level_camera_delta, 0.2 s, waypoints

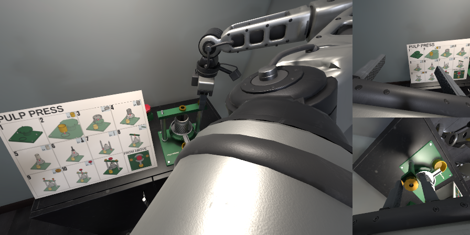R 96 358 413, 0 100 0, -16 0 -99, 40. L -404 132 3, -26 39 88, 94 30 14, 110. Base. Head -57 47. Camera 555, 0 73 68, 100 0 0

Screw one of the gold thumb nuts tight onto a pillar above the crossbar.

R500500500499478500500 B500500500
